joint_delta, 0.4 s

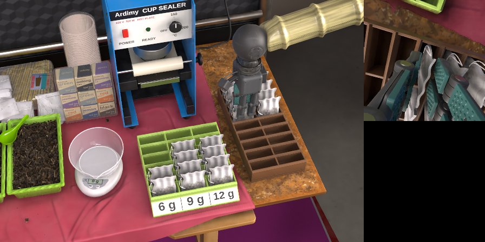R joints 127 65 48 113 100 78 -1, 651 -407 79, 1 -1 -100, 68 -73 1, 20. Torso joints 423. Base. Camera 235 640 1274, 34 -58 -74, -87 -48 -2

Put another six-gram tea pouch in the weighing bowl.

R498501499500498497499487 B500500500
